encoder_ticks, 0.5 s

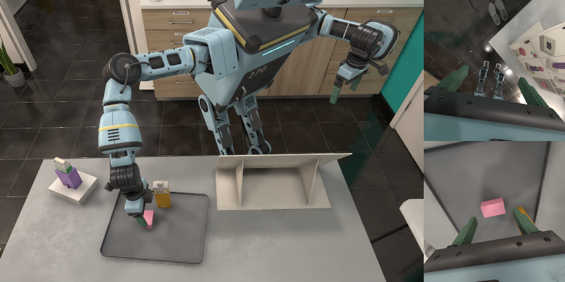R joints 41 107 -62 84 125 -51 96, 266 -692 70, 7 11 -99, -78 62 1, 78. L joints 114 18 -67 102 97 -113 85, 430 52 319, 0 0 -100, 0 -100 0, 110. Torso joints 447. Base. Camera 806 -842 989, -53 42 -74, 62 79 1
2510,3267,1339,3008,3473,1468,3138,78,3341,2258,1284,3204,3149,768,3015,110,447,0,0,2048

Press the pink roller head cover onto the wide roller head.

2508,3249,1331,2998,3470,1485,3134,78,3341,2258,1284,3204,3149,768,3014,110,447,0,0,2048
